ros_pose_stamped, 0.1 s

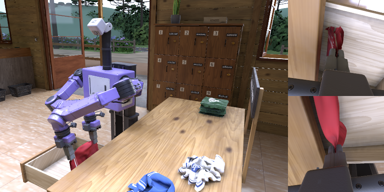R 321 155 828, -1 17 -99, 16 -97 -17, 3. L 496 184 829, -12 15 -98, 16 -97 -17, 5. Base. Camera 999 973 1414, -78 -55 -29, -58 81 2
right_pose: {position: {x: 0.3207, y: 0.1553, z: 0.8282}, orientation: {x: -0.993, y: -0.082, z: -0.003, w: 0.085}}
right_gripper: {position: 0.0031}
left_pose: {position: {x: 0.4958, y: 0.1838, z: 0.8287}, orientation: {x: -0.991, y: -0.087, z: 0.052, w: 0.082}}
left_gripper: {position: 0.0047}
base: {forward: 0.0000, left: 0.0000, turn_left: 0.000}

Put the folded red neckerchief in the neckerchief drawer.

right_pose: {position: {x: 0.3254, y: 0.1268, z: 0.8163}, orientation: {x: -0.992, y: -0.081, z: 0.000, w: 0.097}}
right_gripper: {position: 0.0000}
left_pose: {position: {x: 0.5009, y: 0.1551, z: 0.8168}, orientation: {x: -0.991, y: -0.087, z: 0.049, w: 0.094}}
left_gripper: {position: 0.0065}
